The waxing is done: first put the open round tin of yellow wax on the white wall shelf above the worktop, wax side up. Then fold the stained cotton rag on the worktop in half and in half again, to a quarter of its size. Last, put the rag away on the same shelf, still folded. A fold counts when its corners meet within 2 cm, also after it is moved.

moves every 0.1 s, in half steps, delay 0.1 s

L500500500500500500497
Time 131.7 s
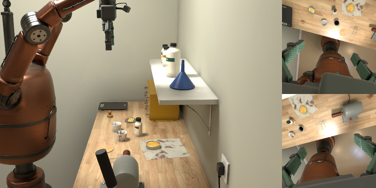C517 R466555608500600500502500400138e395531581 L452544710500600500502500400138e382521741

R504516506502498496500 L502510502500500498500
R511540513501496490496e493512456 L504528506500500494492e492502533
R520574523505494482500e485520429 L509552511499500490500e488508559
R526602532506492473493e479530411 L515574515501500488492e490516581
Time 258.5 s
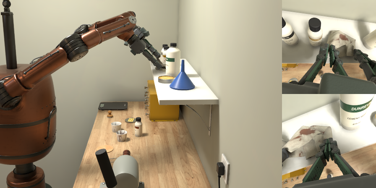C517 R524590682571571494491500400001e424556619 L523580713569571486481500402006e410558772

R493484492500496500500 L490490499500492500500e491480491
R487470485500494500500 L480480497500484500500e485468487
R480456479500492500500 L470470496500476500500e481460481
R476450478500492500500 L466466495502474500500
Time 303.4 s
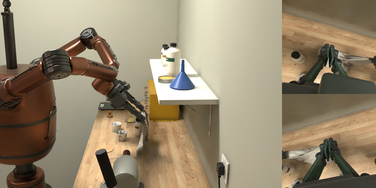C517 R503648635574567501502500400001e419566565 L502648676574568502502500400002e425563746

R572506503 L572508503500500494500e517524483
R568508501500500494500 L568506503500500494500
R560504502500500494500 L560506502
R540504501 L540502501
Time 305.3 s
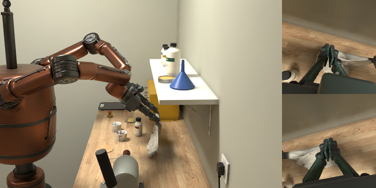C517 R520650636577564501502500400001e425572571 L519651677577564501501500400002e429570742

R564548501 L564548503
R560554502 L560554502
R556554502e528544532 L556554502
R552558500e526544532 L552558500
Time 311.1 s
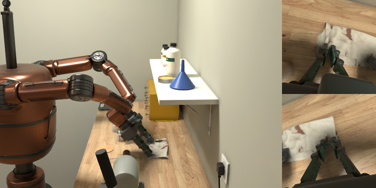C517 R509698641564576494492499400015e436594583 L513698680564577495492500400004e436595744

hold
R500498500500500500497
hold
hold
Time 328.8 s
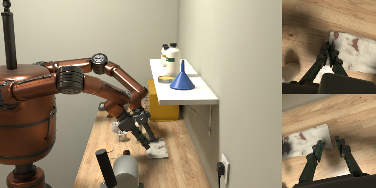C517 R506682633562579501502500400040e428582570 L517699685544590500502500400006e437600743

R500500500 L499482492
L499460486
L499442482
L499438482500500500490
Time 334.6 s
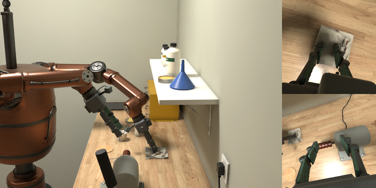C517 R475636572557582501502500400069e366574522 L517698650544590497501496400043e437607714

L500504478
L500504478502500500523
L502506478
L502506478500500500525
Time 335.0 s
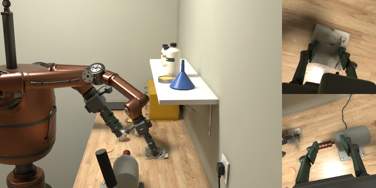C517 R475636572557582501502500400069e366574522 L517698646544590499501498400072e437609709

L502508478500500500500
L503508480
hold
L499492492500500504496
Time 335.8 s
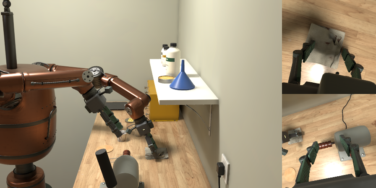C517 R475636572557582501502500400069e366575522 L518694642539592500502500400081e435610704

L469452490502500474500
Re500500500 L463460489501500464479e497402518
L457466487501500460500
L463472491499500466500
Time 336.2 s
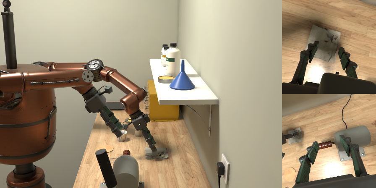C517 R475636572557582501502500400069e366575522 L514687640549587501502500400061e436600707

L473482494500500478500
hold
L498498502
hold
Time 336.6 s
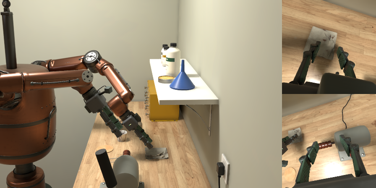C517 R475636572557582501502500400069e366574522 L509684639562579501502500400056e434589706

hold
L495516508500500498488
L491532519500500496475
L488548527
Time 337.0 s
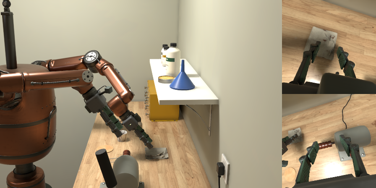C517 R475636572557582501502500400069e366574522 L509685640562578501502500400053e434589706

L490550527500500496480
L492546523500500496500
L495540514
L496534506
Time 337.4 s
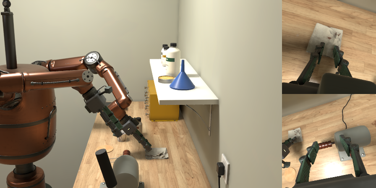C517 R475636572557582501502500400069e366575522 L508692644564577501502500400030e434591707

L498530502500500500492
L500520500
L500512498500500500488
L500504496
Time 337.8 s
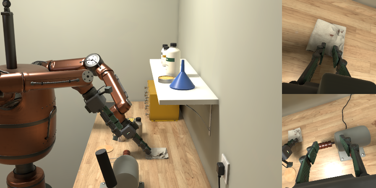C517 R475636572557582501502500400069e366575522 L508697644564577501501500400021e435594706

L500502494500500500491
hold
L500500496500500500494
L500500496500500500495
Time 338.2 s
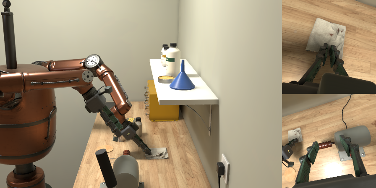C517 R475636572557582501502500400069e366574522 L508698643564577501501500400008e435595705

L500500496
hold
L500498498
L500492496
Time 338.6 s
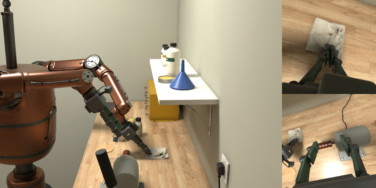C517 R475636572557582501502500400069e366574522 L508698643564577501501500400002e434595705

L499484492
L500484494
hold
L500496500
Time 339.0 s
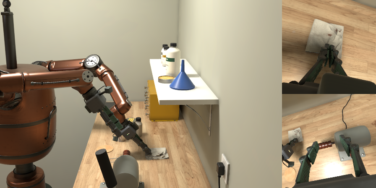C517 R475636572557582501502500400069e366574522 L508696642564577501501500400002e434594704

hold
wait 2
L498504498
L498508498
L498514496
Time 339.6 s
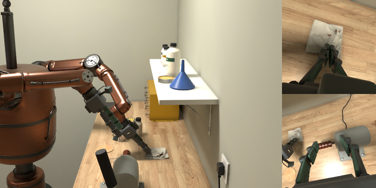C517 R475636572557582501502500400069e366574522 L508696641564577501501500400002e434594704

L498514496500500500506
L498510494
L497506492500500500510
L499500492
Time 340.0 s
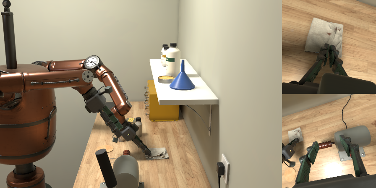C517 R475636572557582501502500400069e366574522 L507698640564577501501500400007e434596703

L497500490500500500510
L499500490
L499500490500500500510
L499500490
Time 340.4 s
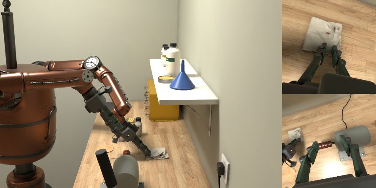C517 R475636572557582501502500400069e366574522 L507698639564577501502500400019e434596702

L499500490500500500510
L499500490
L499500490500500500510
L499502490
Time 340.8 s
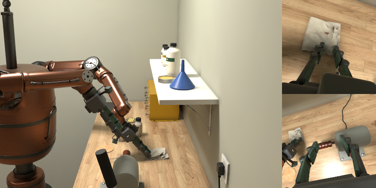C517 R475636572557582501502500400069e366574522 L507698637564577501502500400032e434597701

L499502490
hold
hold
hold
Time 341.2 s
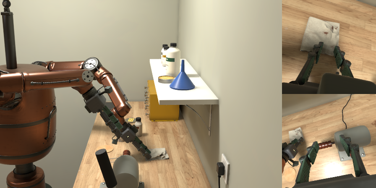C517 R475636572557582501502500400069e366574522 L507698636564577501502500400039e433598699

L500500500
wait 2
L500494502500500496505
L500490506499500490508
L501492510499500488500
L503500512499500488500
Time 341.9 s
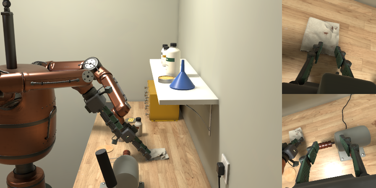C517 R475636572557582501502500400069e366575522 L507697636566575501501500400048e433596699

L503510510
L502516506500500496492
L500514506
L499510508500500500490
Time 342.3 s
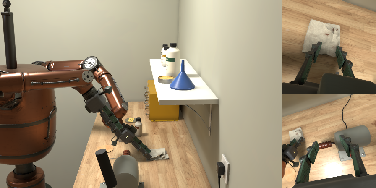C517 R475636572557582501502500400069e366574522 L508698637570572501501500400045e433596698

L497510512502500502490
L499510514502500502490
L499510514502500502490
L499510514500500502490
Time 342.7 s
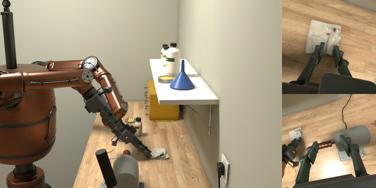C517 R475636572557582501502500400069e366574522 L508698638570571501501500400026e433596699

L499510514500500502490
L499510514502500502490
L499508512502500502494
L499508512502500502494
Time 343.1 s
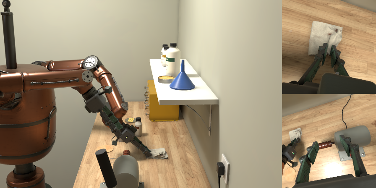C517 R475636572557582501502500400069e366574522 L508698640570571501501499400009e433595701

L499510512500500502495
L499510514
hold
hold
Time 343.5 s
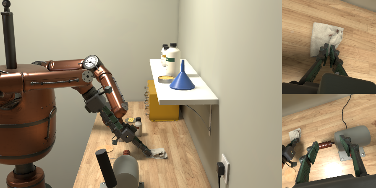C517 R475636572557582501502500400069e366574522 L508698642570571500501499400006e434595701

hold
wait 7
L496490504
L494470504
L492452503
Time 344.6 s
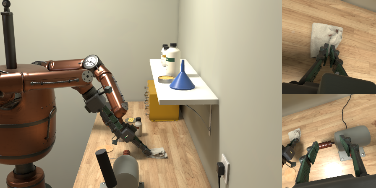C517 R475636572557582501502500400069e366575522 L508698642570572500501499400006e434593703

L492440501
L492440501
L494444500
L496462500
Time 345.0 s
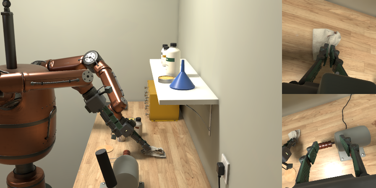C517 R475636572557582501502500400069e366575522 L507689643570572501501500400006e433586705

hold
hold
hold
hold
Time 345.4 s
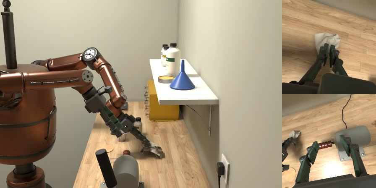C517 R475636572557582501502500400069e366575522 L506685643569572501501500400006e432585705

hold
hold
L500500502
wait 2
L494476502
L488454501
L480430503
L474424506e483436513
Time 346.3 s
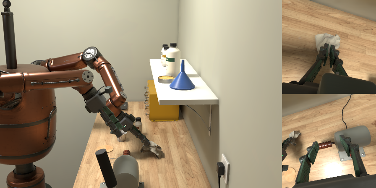C517 R475636572557582501502500400069e366575522 L506683643570572501501500400006e432583706

L465420515502500496500e477426516
L457420519501500492500
L450420528501500488500
L444422530501500488500
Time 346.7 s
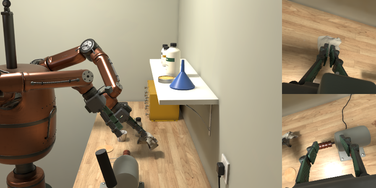C517 R475636572557582501502500400069e366574522 L501670644571571501501500400006e429571709

L442422534501498486500
L442422534501498486500
L442424534501498486500
L444426532501500488500
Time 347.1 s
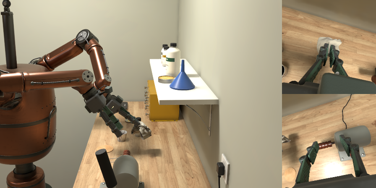C517 R475636572557582501502500400069e366574522 L491656650577564501501500400006e421555714

L450434530501500490500
L460446523499500492500
L475466516
hold
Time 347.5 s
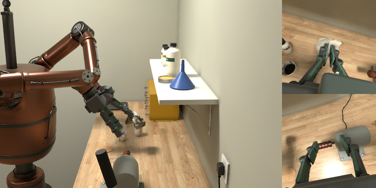C517 R475636572557582501502500400069e366574522 L483646654580560501501500400006e417548717

hold
hold
hold
hold
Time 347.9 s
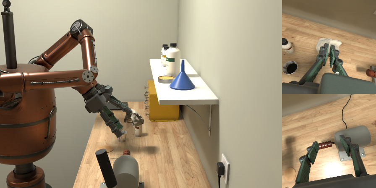C517 R475636572557582501502500400069e366574522 L482644655581559501501500400006e416547718

hold
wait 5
L495478510500500496500e484482505
L488454521502500494500
L482426531501500492500
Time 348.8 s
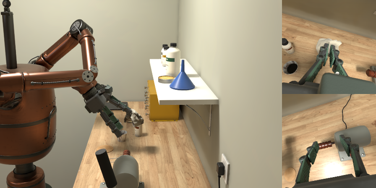C517 R475636572557582501502500400069e366574522 L482643656581558501501500400006e415546718

L477410538501500492500
L477404542499500492500
L477402544499500490500
L479402544499500490500e440450557
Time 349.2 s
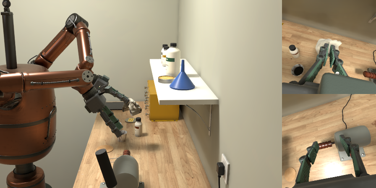C517 R475636572557582501502500400069e366574522 L478627662584554501501500400006e406536727

L479400544501500490500
L483400543501498492500
L485400545501498492500
L491400547
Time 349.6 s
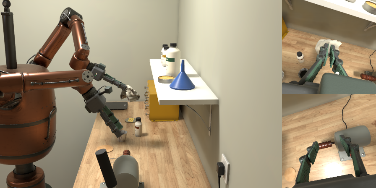C517 R475636572557582501502500400069e366575522 L475613669587550501501500400006e399530735

L493400547
L497400546e447484574
L499400546500500500500e449488572
L504400548e451492568
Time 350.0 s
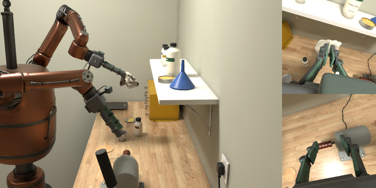C517 R475636572557582501502500400069e366575522 L474595677587548502502500400006e388526750

L504402548
L506402548
L508402548
L520404547
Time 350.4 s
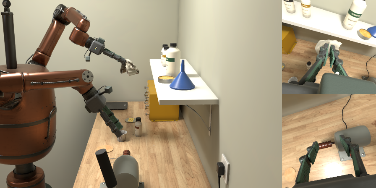C517 R475636572557582501502500400069e366574522 L475579685587549501502500400006e381526760

L533412544
L555430538e501510520
L572452529e516510503
L586474518e531512490
